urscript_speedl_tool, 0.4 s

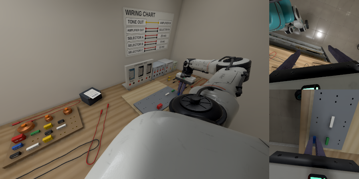R 382 461 608, 0 100 0, -60 0 80, 12. L -324 215 -298, 0 100 0, -43 0 -90, 128. Base. Head -64 35. Camera 1358, 0 57 82, 100 0 0

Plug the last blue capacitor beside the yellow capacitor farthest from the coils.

speedl(in_tool([0.008, 0.000, -0.054, 0.00, 0.00, 0.00]), a=5) # right
rq_move(255) # right
speedl(in_tool([0.000, 0.000, 0.000, 0.00, 0.00, 0.00]), a=5) # left
rq_move(0) # left
set_base([0.000, 0.000, 0.000])
set_head([0.00, 0.00])
